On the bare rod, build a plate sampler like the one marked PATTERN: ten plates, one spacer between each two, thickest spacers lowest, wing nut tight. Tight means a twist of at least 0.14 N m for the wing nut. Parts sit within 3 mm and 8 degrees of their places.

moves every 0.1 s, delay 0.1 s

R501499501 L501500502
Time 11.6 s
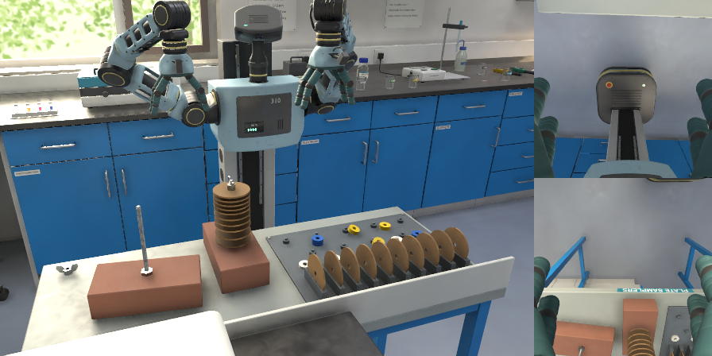C524 R441567520500600500594500534112t519434631i519566631m481566631r481434631e390549563 L534563518500600500406500466112t519566631i519434631m481434631r481566631e550544583

R501497502 L501498502
R501493502e500494499 L501494502e499495499
R500487502e500487500 L500487502e500487499
R500480501e500479499 L500479502e501479500
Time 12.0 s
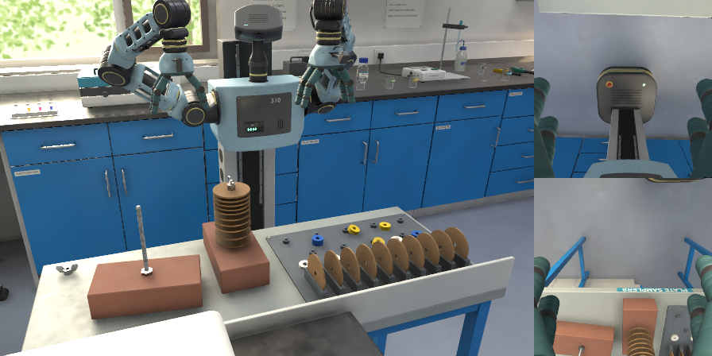C524 R441566520500600500594500534112t519434631i519566631m481566631r481434631e390548563 L534562518500600500406500466112t519566631i519434631m481434631r481566631e550544583

R501473501e501474499 L501473502e497477499
R501467501e503471499 L501468502e490475498
R501466502e503470500 L501467502e489474499
R501469502e502471500 L500469502e494474499
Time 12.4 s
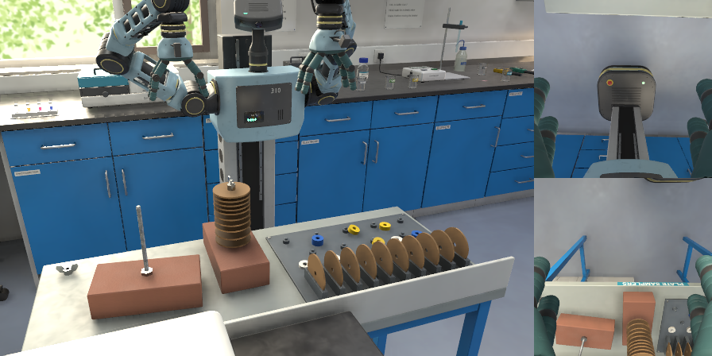C524 R441556520500600500594500534112t519434631i519566631m481566631r481434631e390540563 L534552518500600500406500466112t519566631i519434631m481434631r481566631e549536583

R500470502e501472500 L500471502e497474499
R501472501e501472499 L501473502e500474499
R501473501e501473499 L501473502e500474499
R501472501e501473500 L501472502e500474499
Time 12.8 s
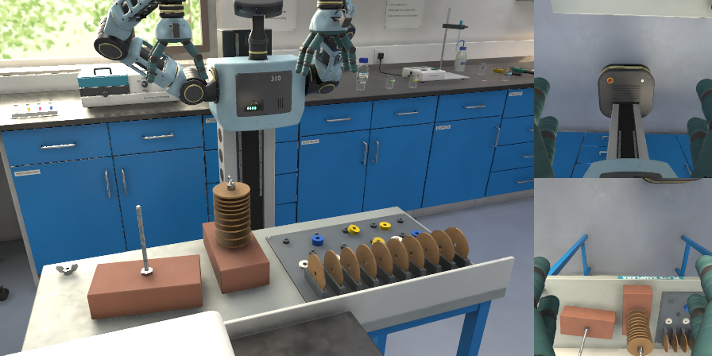C524 R441546520500600500594500534112t519434631i519566631m481566631r481434631e390529563 L534541518500600500406500466112t519566631i519434631m481434631r481566631e547526583

R500472502e500473500 L501473502e500474499
R500472502e500473500 L501473502e500474499
R501472502e501473500 L501473502e500474499
R501472501e501473499 L501472502e500474499
